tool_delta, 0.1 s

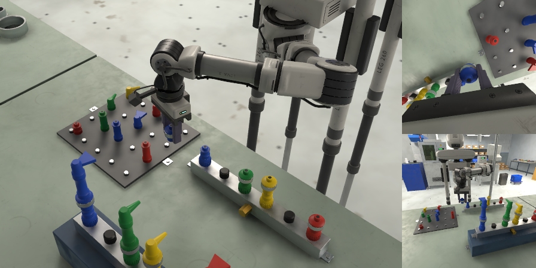R -71 824 903, 1 100 -1, -56 1 83, 34. Base. Camera 966, 0 67 74, 100 0 0

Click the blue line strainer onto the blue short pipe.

R458474479500500499467 B500500500
